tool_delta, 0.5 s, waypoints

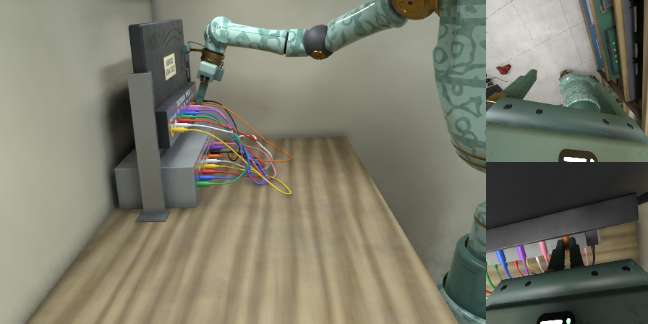R -144 257 1420, -35 94 2, 5 0 100, 11. L 506 345 509, 0 100 0, -77 0 64, 110. Base. Camera 1230, -1 31 95, 100 5 0

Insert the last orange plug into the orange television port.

R502502501499502500512 L501501500500500500500 B500500500
